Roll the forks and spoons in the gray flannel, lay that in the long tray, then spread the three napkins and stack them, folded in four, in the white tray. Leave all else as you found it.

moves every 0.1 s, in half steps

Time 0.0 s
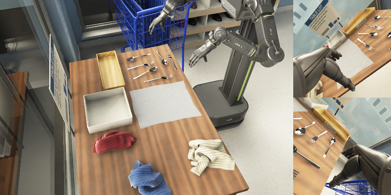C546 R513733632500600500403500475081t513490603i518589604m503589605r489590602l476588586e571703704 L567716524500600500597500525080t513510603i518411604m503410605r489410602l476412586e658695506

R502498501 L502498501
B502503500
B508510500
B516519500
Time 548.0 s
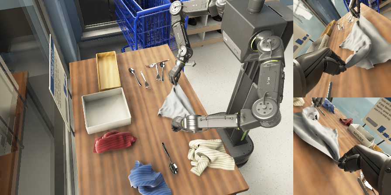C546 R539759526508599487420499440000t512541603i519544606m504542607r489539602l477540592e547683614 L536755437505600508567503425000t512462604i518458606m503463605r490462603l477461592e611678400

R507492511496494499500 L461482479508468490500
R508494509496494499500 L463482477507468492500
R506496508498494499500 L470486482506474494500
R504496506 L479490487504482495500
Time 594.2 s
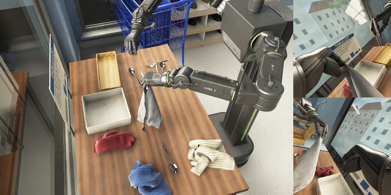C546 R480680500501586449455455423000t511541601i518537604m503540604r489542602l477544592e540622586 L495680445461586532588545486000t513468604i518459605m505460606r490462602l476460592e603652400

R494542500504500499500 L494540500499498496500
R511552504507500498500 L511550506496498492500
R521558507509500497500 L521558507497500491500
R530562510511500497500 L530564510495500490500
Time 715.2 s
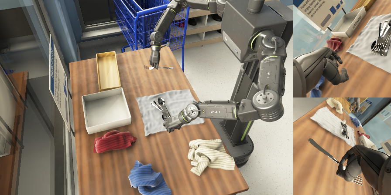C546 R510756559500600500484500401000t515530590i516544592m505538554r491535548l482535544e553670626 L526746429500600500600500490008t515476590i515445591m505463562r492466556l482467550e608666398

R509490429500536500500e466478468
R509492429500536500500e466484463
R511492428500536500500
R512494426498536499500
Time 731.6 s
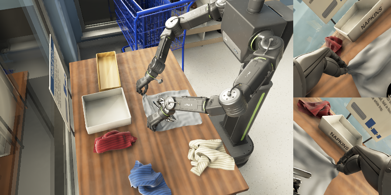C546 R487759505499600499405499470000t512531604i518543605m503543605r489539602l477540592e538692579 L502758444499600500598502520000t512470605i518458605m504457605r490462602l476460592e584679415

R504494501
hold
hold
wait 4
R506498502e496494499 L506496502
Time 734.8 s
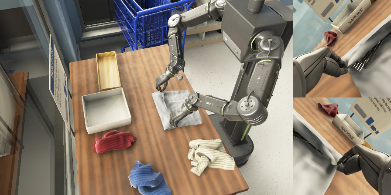C546 R516761512499600499405499470000t512530604i518543605m503543606r489539602l477540592e543696593 L532760450499600500598501520000t512470605i518459605m503457606r490462602l476460592e600681405

R509506503 L509506503
hold
R504502501
hold
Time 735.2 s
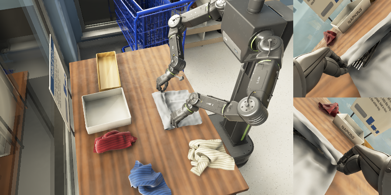C546 R517762513499600499405499470000t512530604i518543605m503543606r489539602l477540592e544696593 L533761450499600500598501520000t512470605i518459605m503457606r490462602l476460592e601681405

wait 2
R501500503 L504500501
R503502503 L506502502
R505506504 L511504504
R509510503 L513506504
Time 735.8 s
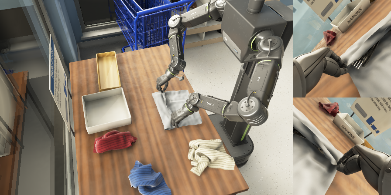C546 R517762513499600499405499470000t512530604i518543605m503543606r489539602l477540592e544697594 L533761451499600500598501520000t512470605i518459605m503457606r490462602l476460592e601682405

R509512503 L516508503
R509512503 L516508503m500501499
R509510505 L514508502
R507508504
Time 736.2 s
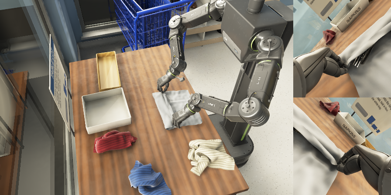C546 R518764513499600499405499470000t512530604i518543605m503543606r489539602l477540592e545698594 L536763451499600500598501520000t512470605i518459605m503457605r490462602l476460592e602683405

L508502502
hold
hold
hold
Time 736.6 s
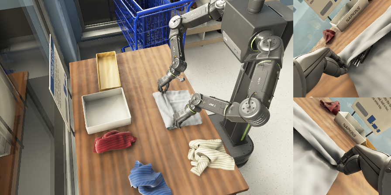C546 R519765513499600499405499470000t512530604i518543605m503543606r489539602l477540592e545698594 L536763451499600500598501520000t512470605i518459605m503457605r490462602l476460592e603683405

Rt501501500i500499500 Lm500501500
Rt501496500i500505501m500506500r499507501l498506501 Lt500502500i500495501m500494501r499492501l498494501
Rt500487501i500517502m500515501r499517502l497516502 Lt500512500i500484502m500488500r498481502l497482502
Rt500481500i500524500m500524500r499524501l499526500 Lt500519500i500475501m500479501r498470501l500473500
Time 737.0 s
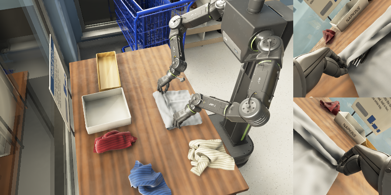C546 R519765513499600499405499470010t513526605i518548606m503549606r488545603l475546593e545698594 L536763451499600500598501520007t512473605i518456606m503452606r489454603l474454593e603683405

Rt500484500i500520500m500518500r500521500 Lm500484499r501480499l502478499
Ri500512498m500511499r502512498 Lt500510499i500485498m500486499r502491498
Rr501508498l502508499 Li500493498r502495498l502493499
hold
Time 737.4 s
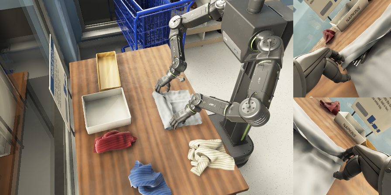C546 R519765513499600499405499470044t513511605i518567606m503567605r489565603l475567592e545698594 L536763451499600500598501520042t512489605i518433606m503434605r489435603l476432592e603683405

hold
Rr500501500
hold
hold
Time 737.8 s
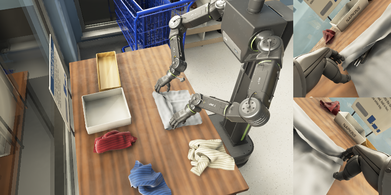C546 R519765513499600499405499470046t513510605i518569605m503568605r489569602l477571592e545698594 L536763451499600500598501520045t512490604i518432605m503431605r490431602l477429592e603683405

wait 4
R506498502 L504498501
R509496503e496494501 L508496502
R515494507 L514494502
R518492508 L520492504
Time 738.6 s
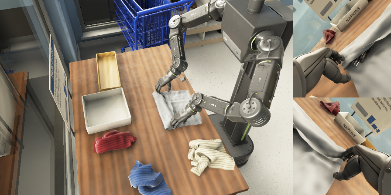C546 R520764514499600499405499470046t513510605i518569605m503568605r489569602l477571592e545698594 L537763451499600500598501520045t512490604i518432605m503431605r490431602l477429592e603683404

R524492510 L524492504e508492494
R528490511 L526490504
R528488511 L526488504
R526484511 L525484506
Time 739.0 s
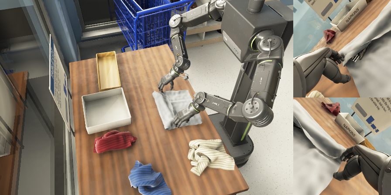C546 R524763515499600499405499470046t513510605i518569605m503568605r489569602l477571592e545697596 L541761452499600500598501520045t512490604i518432605m503431605r490431602l477429592e605682403

R524480510 L525480506
R522474509 L523476506
R522472509 L520472504
R523470507 L520472504
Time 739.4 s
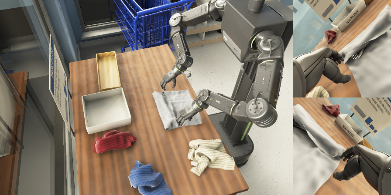C546 R528759517499600499405499470046t513510605i518569605m503568605r489569602l477571592e546697598 L545757452499600500598501520045t512490604i518432605m503431605r490431602l477429592e608680402

R522470509 L520472504
R520472509 L518474504
R516476508 L516478503
R513484504 L511482504
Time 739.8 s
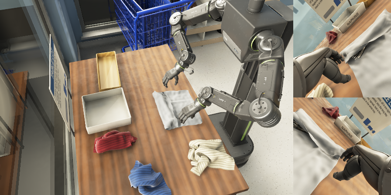C546 R531754518499600499405499470046t513510605i518569605m503568605r489569602l477571592e546696600 L548753453499600500598501520045t512490604i518432605m503431605r490431602l477429592e610679400

R508490502
hold
hold
hold
R511502499t500502500i500498500m500498500r500498500l500498500e496498494 L507502504t500498500i500502500m500502500r500502500l500502500
